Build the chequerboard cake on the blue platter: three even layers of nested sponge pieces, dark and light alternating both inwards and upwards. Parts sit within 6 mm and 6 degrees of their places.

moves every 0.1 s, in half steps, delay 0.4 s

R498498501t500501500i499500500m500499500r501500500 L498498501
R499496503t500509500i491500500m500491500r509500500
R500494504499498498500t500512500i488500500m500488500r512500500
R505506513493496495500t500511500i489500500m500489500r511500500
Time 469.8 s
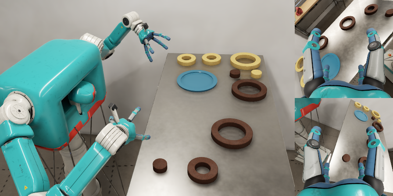C535 R469675455516552584586534463126t500427623i572500623m500572623r428500623e407690387 L501669592563554445452471417126t500573623i573500623m500427623r427500623e424692647

R510526522485496492500t500508499i490500499m500490499r510500499 L500498500
R515548528473494492500t500506500i489500500m500489500r511500500
R523568530461494492500t500505500i489500500m500489500r511500500
R532580530453494489500t500505500i488500500m500488500r512500500
R538582527449494489500t500507500i496500500m500496500r504500500
R542580523447496490500t500508500i496500500m500496500r504500500
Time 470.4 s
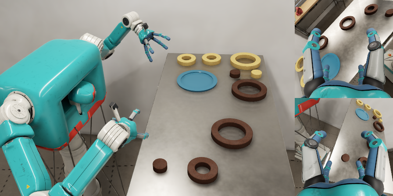C535 R471678458516557581588529463104t500441623i559500624m500559624r441500624e409690388 L501669592563554445452471417126t500573623i573500623m500427623r427500623e424692647

R547578520446496493500t500508500i497500500m500497500r503500500
R549576514445494496500t500501500i492500499m500492499r508500499
R551576511444492498500t500510499i477500496m500477496r523500496
R549570507455492502500t500501500i499500500m500499500r501500500
R541562505469492501500t500502500i505500501m500505501r495500501
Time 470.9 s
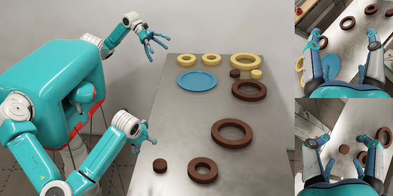C535 R480700465518584551592504460083t500450623i547500623m500547623r453500623e421686393 L501669592563554445452471417126t500573623i573500623m500427623r427500623e424692647

R528548501482494501500
R514534501491496500500i506500500m500506500r494500500
R505518502
hold
hold
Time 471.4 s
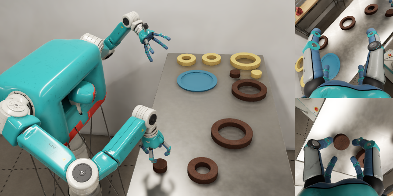C535 R493720467517598513594488469067t500457623i538500623m500538623r462500623e435681407 L501669592563554445452471417126t500573623i573500623m500427623r427500623e424692647

hold
hold
hold
hold
hold
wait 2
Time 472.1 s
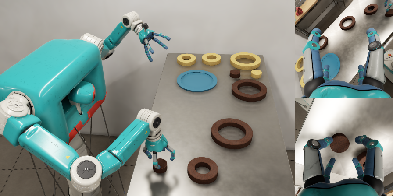C535 R495725467517598509595487471073t500457623i544500623m500544623r456500623e437682409 L501669592563554445452471417126t500573623i573500623m500427623r427500623e424692647

R498496501
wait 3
R495508498
R490522499
R491536500
R496542500
R498536501
R498522501
hold
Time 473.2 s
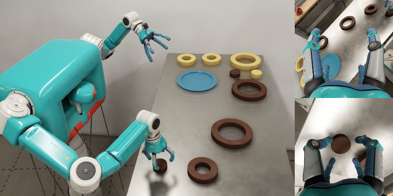C535 R494728467517598509595487471073t500457623i544500623m500544623r456500623e436683409 L501669592563554445452471417126t500573623i573500623m500427623r427500623e424692647

hold
R500498500
hold
Rt500504500i496500500m500496500r504500500
Rt500505500i495500500m500495500r505500500
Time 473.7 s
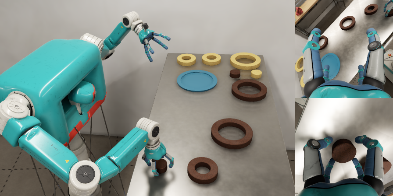C535 R494736467516598509595487471073t500457623i544500623m500544623r456500623e434687410 L501669592563554445452471417126t500573623i573500623m500427623r427500623e424692647

Rt500505500i495500500m500495500r505500500
Rt500505500i495500500m500495500r505500500
Rt500505500i495500500m500495500r505500500
Rt500505500i495500500m500495500r505500500
Rt500505500i495500500m500495500r505500500
Rt500505500i495500500m500495500r505500500
Rt500501500i495500500m500499500r501500500
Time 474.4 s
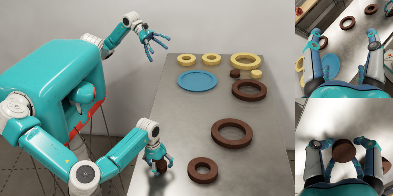C535 R494736467517598509595487471063t500462623i539500623m500539623r461500623e434687410 L501669592563554445452471417126t500573623i573500623m500427623r427500623e424692647

Rt500504499i496500499m500496499r504500499
Rt500508497i490500497m500489497r511500497
Rt500513496i484500495m500482495r518500495
Rt500513496i483500495m500482495r518500495
hold
R498494501
R500480500
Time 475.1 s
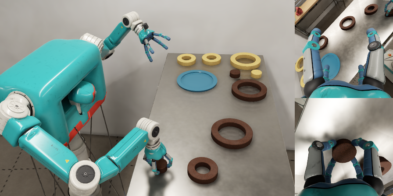C535 R494736467517598509595487471053t500467623i533500623m500534623r466500623e434687410 L501669592563554445452471417126t500573623i573500623m500427623r427500623e424692647

R500464500
R500446500
R498436501
R498446501
R498464501
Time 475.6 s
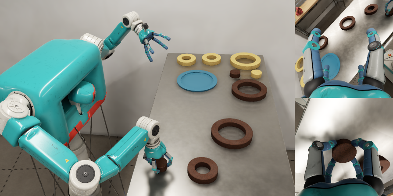C535 R494733467517598509595487471052t500468623i532500623m500533623r467500623e434687410 L501669592563554445452471417126t500573623i573500623m500427623r427500623e424692647

R500482500
hold
hold
B500500501
B500500506
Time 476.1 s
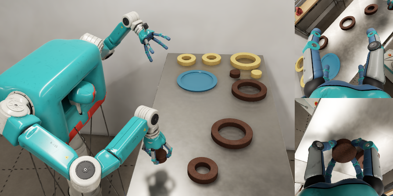C535 R494721467517598509595487471052t500468623i532500623m500533623r467500623e436681408 L501669592563554445452471417126t500573623i573500623m500427623r427500623e424692647

B501500513
B502500521
B502501528
R498496501 L496498502 B502502534
B502503540
B503503545
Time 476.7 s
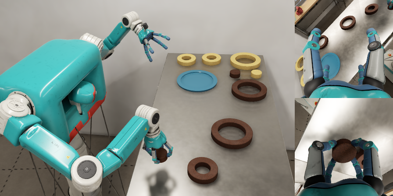C535 R495721468516598509595487472052t500468623i532500623m500533623r467500623e438681409 L500669593564554445453471417126t500573623i573500623m500427623r427500623e422692647

B504504551
R501498502 B504506555
L499498503 B504507558
B504509562
B505511565
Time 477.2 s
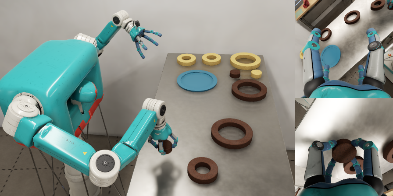C535 R500721480515598511598487485052t500468623i532500623m500533623r467500623e452681414 L490669605570554454464471411126t500573623i573500623m500427623r427500623e405692649

B505512567
B505514570
B506516573
R498496501 B507518576
R499498503502500499500 B508521574
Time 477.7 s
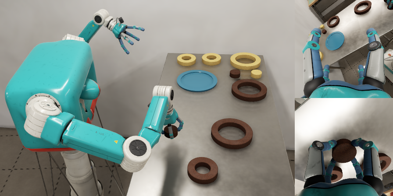C535 R508721504512598515599487508052t500468623i532500623m500533623r467500623e476681429 L468669623579554472486471405126t500573623i573500623m500427623r427500623e375692645

B508522576
L497496499 B509524575
B510527569
B511529569
B511529568
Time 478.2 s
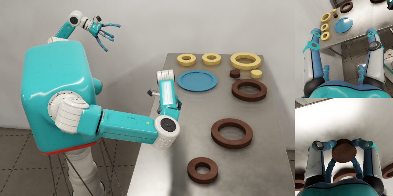C535 R508721536507598518592487537052t500468623i532500623m500533623r467500623e500681454 L435669638584554496515471405126t500573623i573500623m500427623r427500623e340692632

B510531564
B509534559
B508536559
B507537557
B507539553
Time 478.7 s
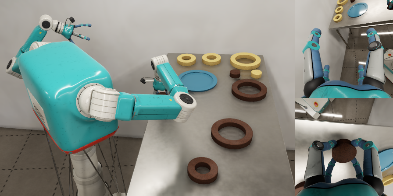C535 R500721570501598520575486565052t500468623i532500623m500533623r467500623e519681490 L397669643580554524545471415126t500573623i573500623m500427623r427500623e309692606

L500498500 B506541547
B505543544
B505544539
Rm499483495 B504546533
B502547527
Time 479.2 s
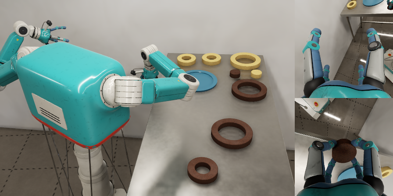C535 R485721596496598519554486583052t500468623i532500623m500533623r467500623e525681525 L367669637571554545566471431126t500573623i573500623m500427623r427500623e292692578

Rm499483495 L500498500 B501549521
Rm499483495 B501550514
Rm499483495 L501498502 B500551508
Rm499483495 B499552502
R501496497m499483495 B498553499
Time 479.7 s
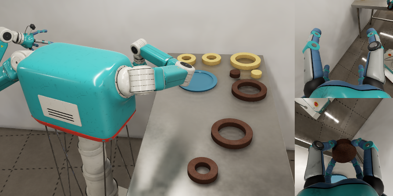C535 R470721613492598518536486592052t500468623i532500623m500533623r467500623e524681551 L346669629560554559579471446126t500573623i573500623m500427623r427500623e285692556

Rm499483495 B497553497
Rm499483495 B498553495
Rm499483495 B505553495
Rm499483495 B518553488
R503502505m499483495 B529552482
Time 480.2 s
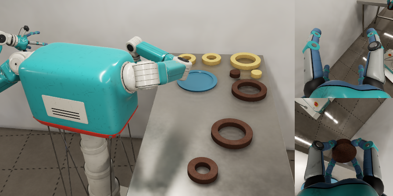C535 R464721619490598517529486595052t500468623i532500623m500533623r467500623e523681562 L339669626555554563583471452126t500573623i573500623m500427623r427500623e284692548

Rm498483495 B539551480
R504500503m498483495 L503500505 B547550479
Rm498483495 L500498500 B554549479
Rm498483495 B559548479
Rm498483495 B561547479
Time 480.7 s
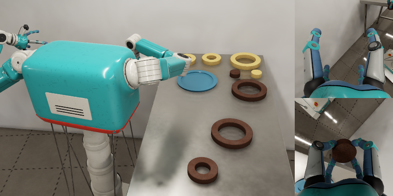C535 R464721629490598517526486595052t500468623i532500623m500533623r467500623e525681573 L339669632554554565584471454126t500573623i573500623m500427623r427500623e287692553

Rm498483495 B560546479
Rm498483495 B557545479
Rm498483495 B552544478
Rm498483495 B544544478
Rm498483495 B535543478
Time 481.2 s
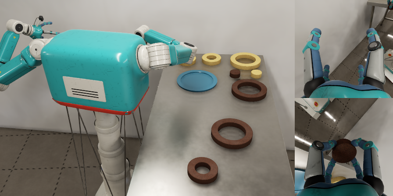C535 R475721659490598517526486596052t500468623i532500623m500533623r467500623e536681603 L350669662553554565584471455126t500573623i573500623m500427623r427500623e297692582

Rm498483495 B523543478
Rm498483495 B511543477
Rm498483495 L498496492
Rm498483495
Rm498483495
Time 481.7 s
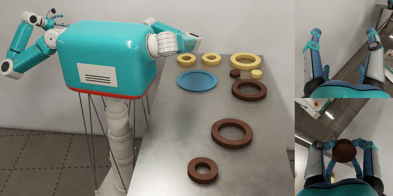C535 R484721685490598517526487596052t500468623i532500623m500533623r467500623e545681629 L359669688553555565585471455126t500573623i573500623m500427623r427500623e306692607

Rm498483495
Rm498483495
Rm498483495 L497496495
Rm498483495
Rm498483495
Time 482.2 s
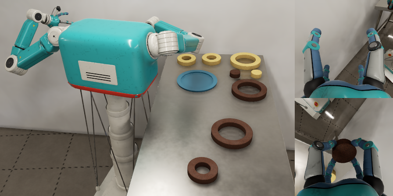C535 R489721686490598517530486595052t500468623i532500623m500533623r467500623e547681628 L364669694556555563583471452126t500573623i573500623m500427623r427500623e308692617

Rm498483495
Rm498483495 B500500500
R507498492500502500500m498483495
R522502486m498483495
R531498465500506500500m498483495 L493496492
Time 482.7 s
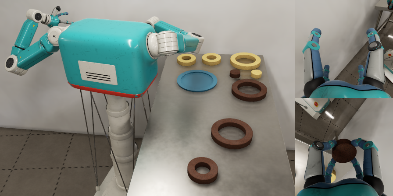C535 R489721686490598517530486594052t500468623i532500623m500533623r467500623e547681628 L364669694556554563583471452126t500573623i573500623m500427623r427500623e308692616

R540494444500508500500m498483495
R561500437498512501500m498483495
R572502436498514501500m498483495 L503500505
R574502430500516500500m498483495 L501498502
R571500425499514498500m498483495 L498496496
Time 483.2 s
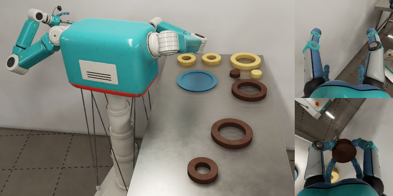C535 R494721683491598517532486594052t500468623i532500623m500533623r467500623e552682625 L364669694556554563582471451126t500573623i573500623m500427623r427500623e309692617

R572500424499514498500t500512497m498483495 L499496498
R574502428499514498500m498483495
R574502430499514498500m498483495 L501498502
R573500428499514498500m498483495
R572500427499514498500m498483495
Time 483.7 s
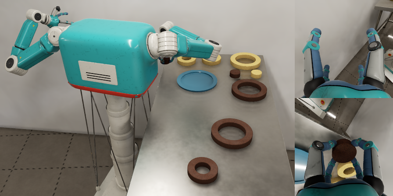C535 R512722664493598518543487589052t500468623i532500623m500533623r467500623e568684606 L363669693556554563583471451126t500573623i573500623m500427623r427500623e309692616

R572500427499516498500m498483495
R571502429500514500500m498483495 L502498499
R572502431500514500500m498483495e520440395
R564506438500512500500m498483495e512436409
R552510449500510500500m498483495
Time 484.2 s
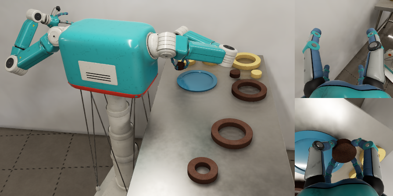C535 R532723645497598519555486583052t500468623i532500623m500533623r467500623e581679581 L364669694556554563583471452126t500573623i573500623m500427623r427500623e309692616

R534514466498508501500m497483495
R517516481m497483495
R508512493500502500500t500512496m497483495
R504504498m497483495
Rm497483495
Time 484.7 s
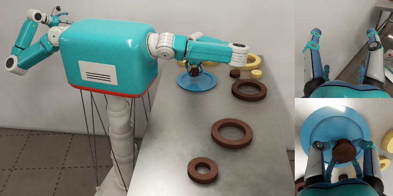C535 R550725628499598519564486575052t500468623i532500623m500533623r467500623e586665555 L364669694556554563583471452126t500573623i573500623m500427623r427500623e309692616

R499498498m497483495
Ri484501495m497483495
Ri484501495m497483495
R500498500i484501495m497483494r517501494
Ri484501495m497483494r517501494
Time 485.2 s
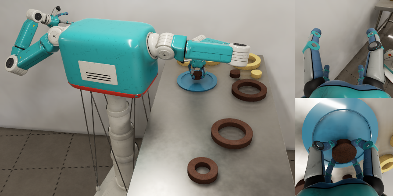C535 R552728626499598519566486574051t500468623i532500623m500533623r467500623e586663552 L364669694556554563583471452126t500573623i573500623m500427623r427500623e309692616

Ri484501495m497483494r517501494
Ri484501495m497483495r517501495
Ri484501495m497483495r517501495
R501500502i484501495m497483495r517501495
R501502506501500502500i484501495m497483495
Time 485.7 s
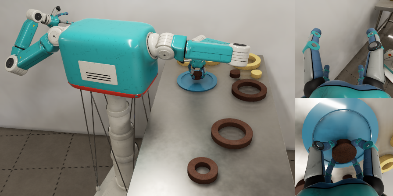C535 R552728626499598519566486574051t500468623i532500623m500533623r467500623e586663552 L364669694556554563583471452126t500573623i573500623m500427623r427500623e309692616

R502504508500500504500i484501495m497483495
R503504510i484501495m497483495
R503504510499500503500i484501495m497483495
R503504505i484501495m497483495
R501506502i484501495m497483495
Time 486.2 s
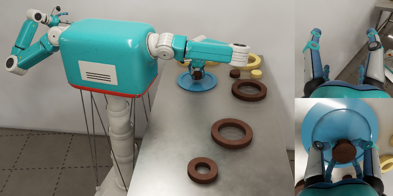C535 R552729627499598519566487574051t500468623i532500623m500533623r467500623e586664552 L364669694556554563583471452126t500573623i573500623m500427623r427500623e309692616

R500508500i484501495m497483495
R500510500i484501495m497483495
R500510500i484501495m497483495
R499510498i484501495m497483495
R499508498i484501495m497483495
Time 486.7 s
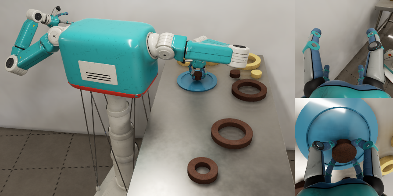C535 R553731628496598519566488574051t500468623i532500623m500533623r467500623e586666553 L364669694556554563583471452126t500573623i573500623m500427623r427500623e309692616

R499506498i484501495m497483495
R500502500i484501495m497483495
R500502500i484501495m497483495
R500502500i484501495m497483495
Ri484501495m497483495
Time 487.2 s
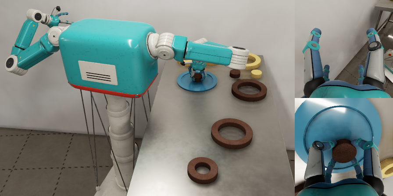C535 R553734629496598519566488574051t500468623i532500623m500533623r467500623e585668554 L364669694556554563583471452126t500573623i573500623m500427623r427500623e309692616

R500500500i484501495m497483495
R500502500i484501495m497483495
Ri484501495m497483495
R500498500i484501495m497483495r517501495 B500500500
Ri484501495m497483495
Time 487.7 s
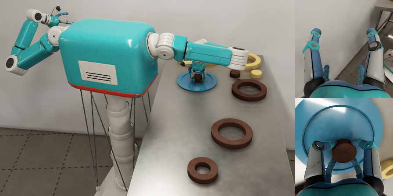C535 R553735629496598519566488574051t500468623i532500623m500533623r467500623e585669554 L364669694556554563583471452126t500573623i573500623m500427623r427500623e309692616

Ri484501495m497483495
Ri484501495m497483495
Ri484501495m497483495r517501494
Ri484501495m497483495r517501494
R501498497t500508498i489500497m498488497r512500497
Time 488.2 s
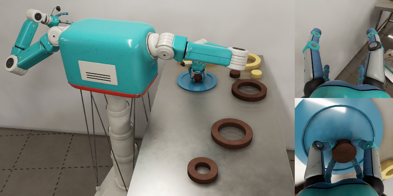C535 R553735629497598518566488574051t500468623i532500623m500533623r467500623e585669554 L364669694556554563583471452126t500573623i573500623m500427623r427500623e309692616

Rt500502499i497500499m499496499r504500499
Rt500499500i501500500m500501500r499500500
Rt500498500i502500500m500502500r498500500
Rt500497500i503500500m500503500r497500500
Rt500495500i504500500m500504500r496500500
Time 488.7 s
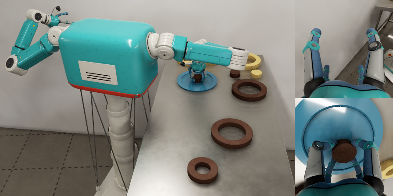C535 R553735629496598519566488574052t500468623i532500623m500533623r467500623e585669554 L364669694556554563583471452126t500573623i573500623m500427623r427500623e309692616

Rt500493500i506500500m500507500r493500500
Rm500504500r495500500
Rt500497500
hold
hold
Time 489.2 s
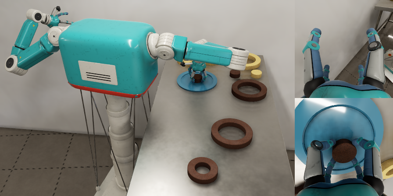C535 R553735628496598519566488574059t500464623i536500623m500537623r463500623e585669553 L364669694556554563583471452126t500573623i573500623m500427623r427500623e309692616

Rm500501500
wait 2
R500478500t500495500i505500500m500505500r495500500
R501458502t500487500i514500500m500513500r487500500
R504438511500498496500t500480500i522500500m500521500r479500500
R512432526501494490500t500474500i526500500m500526500r474500500
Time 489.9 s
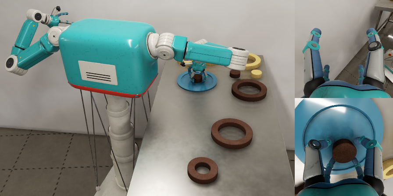C535 R553735628496598519566488574068t500459623i541500623m500541623r459500623e585669553 L364669694556554563583471452126t500573623i573500623m500427623r427500623e309692616

R523444547506494481500t500479500i521500500m500520500r480500500
R533464564512494473500t500489499m500512499r488500499
R536482569518494470500t500497500
R536492569519494469500t500500499
R540496578515492478500m500501500r499500500
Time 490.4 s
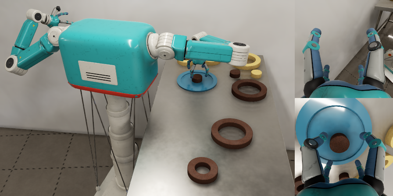C535 R554723631499598519564486575108t500439624i561500624m500560624r440500624e586663556 L364669694556554563583471452126t500573623i573500623m500427623r427500623e309692616

R547498590508490489500
R553498597500488496500
R553496597495490498500
R546496584483492507500
R539498572475492516500
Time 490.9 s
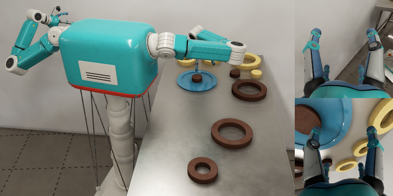C535 R564718650521592533553461575126t500428623i573500623m500572623r428500623e586669568 L364669694556554563583471452126t500573623i573500623m500427623r427500623e309692616

R531500561469492519500
R530504554469494519500
R527510549473494517500
R524516544475496513500
R518522529483496507500
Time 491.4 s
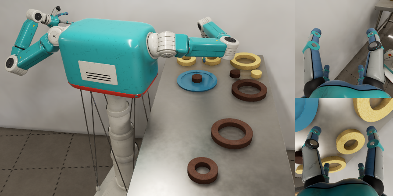C535 R577718674515596524547471583126t500428623i573500623m500573623r427500623e582671589 L364669694556554563583471452126t500573623i573500623m500427623r427500623e309692616

R510524515493496504500
R506516503
hold
hold
hold
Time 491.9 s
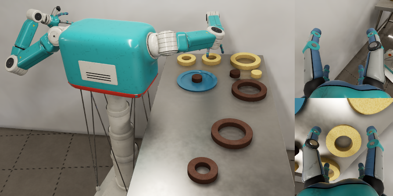C535 R583722686500600501544499590126t500428623i573500623m500573623r427500623e569669614 L364669694556554563583471452126t500573623i573500623m500427623r427500623e309692616

hold
hold
hold
R501510497499500498500
R503524494
R502536495
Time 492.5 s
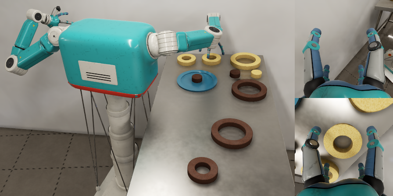C535 R583725687500600500544500590126t500428623i573500623m500573623r427500623e568669616 L364669694556554563583471452126t500573623i573500623m500427623r427500623e309692616

R500540496
R499534498
R499522498
R499510498
R501502497
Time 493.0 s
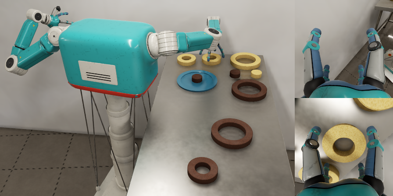C535 R584731686500600500544500590126t500428623i573500623m500573623r427500623e567671615 L364669694556554563583471452126t500573623i573500623m500427623r427500623e309692616

hold
hold
Rt500505500i495500499m500495500r505500500
Rt500506500m500494500r506500500
Rt500506500i496500499
Rt500504500i496500500m500495500r505500500
